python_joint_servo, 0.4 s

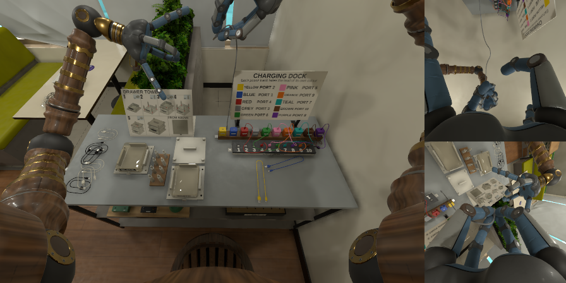R joints 45 96 -57 108 111 -77 44, 638 -26 691, 17 65 -74, 86 28 44, 11, tips 0 -18 179, 13 0 179, 1 12 179, -16 -1 179. L joints 44 62 -48 95 117 -86 -93, 692 115 582, -7 -93 -35, 75 18 -63, 40, tips 0 30 163, 146 0 157, 0 -29 163, -146 0 157. Torso joints 511. Base. Head 0 54. Camera 112 1 886, 58 0 -81, 0 -100 0
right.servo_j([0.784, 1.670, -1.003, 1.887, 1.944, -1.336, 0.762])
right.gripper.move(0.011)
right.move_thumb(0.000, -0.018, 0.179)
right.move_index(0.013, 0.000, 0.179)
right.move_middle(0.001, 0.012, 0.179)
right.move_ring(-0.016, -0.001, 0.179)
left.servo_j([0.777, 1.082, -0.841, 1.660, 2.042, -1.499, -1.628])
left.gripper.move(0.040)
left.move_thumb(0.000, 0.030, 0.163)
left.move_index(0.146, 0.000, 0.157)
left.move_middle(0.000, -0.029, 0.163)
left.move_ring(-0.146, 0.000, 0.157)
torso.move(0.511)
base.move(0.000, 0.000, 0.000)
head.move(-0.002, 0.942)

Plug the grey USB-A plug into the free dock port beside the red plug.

right.servo_j([0.862, 1.861, -1.075, 2.007, 1.743, -1.262, 1.309])
right.gripper.move(0.000)
right.move_thumb(0.000, -0.014, 0.176)
right.move_index(0.005, -0.003, 0.175)
right.move_middle(-0.001, 0.007, 0.177)
right.move_ring(-0.008, -0.002, 0.175)
left.servo_j([0.810, 0.936, -0.899, 1.561, 2.142, -1.473, -1.363])
left.move_thumb(0.000, 0.030, 0.162)
left.move_index(0.147, 0.000, 0.157)
left.move_middle(0.000, -0.030, 0.163)
left.move_ring(-0.145, 0.000, 0.158)
head.move(-0.001, 0.943)
